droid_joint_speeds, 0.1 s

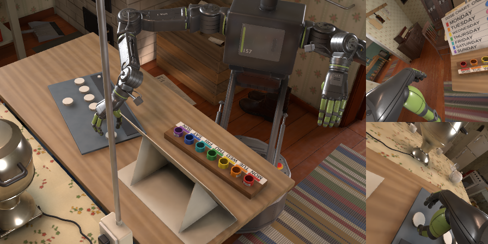R joints 87 72 -98 97 50 -72 82, 500 -484 56, -1 0 -100, 68 -74 0, 51, tips 15 14 124, 24 80 126, 6 80 125, -10 40 66, -21 39 59. L joints 92 61 -59 120 77 -98 53, 437 246 285, 0 0 -100, -100 0 0, 96, tips 15 12 123, 21 -106 124, 4 -106 125, -13 -107 122, -28 -104 102. Torso joints 338. Base. Camera 1689 77 1262, -72 -17 -67, -26 96 4

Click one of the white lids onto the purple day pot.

[-0.21, -0.03, -0.05, 0.01, -0.15, 0.15, 0.20, 0.47, 0.000, 0.000, 0.000, 0.000, 0.000, 0.000, 0.000, 0.000, 0.000, 0.000, 0.000, 0.000, 0.000, 0.000, 0.000, 0.00, 0.00, 0.00, 0.00, 0.00, 0.00, 0.00, 0.00, 0.000, 0.000, 0.000, 0.000, 0.000, 0.000, 0.000, 0.000, 0.000, 0.000, 0.000, 0.000, 0.000, 0.000, 0.000, 0.000, 0.000, 0.000, 0.00]
